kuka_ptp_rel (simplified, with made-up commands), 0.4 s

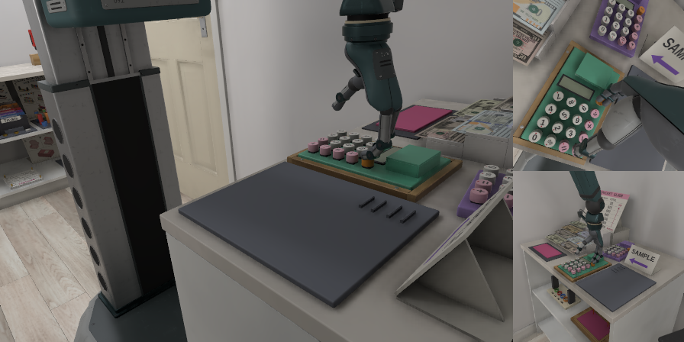R joints -13 58 89 33 27, 548 147 854, -58 14 -80, 78 -18 -60, 83, tips 15 -3 124, 21 95 125, 4 96 125. Torso joints 731. Camera 880 -347 1041, -70 59 -40, 67 74 -7

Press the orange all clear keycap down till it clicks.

PTP_REL {A1 -0.08, A2 -0.18, A3 0.36, A4 -0.34, A5 4.05}
GRIP(86.0)
SET_index({index_x 0.0, index_y 1.1, index_z 0.3})
SET_middle({middle_x 0.0, middle_y -0.4, middle_z 0.9})
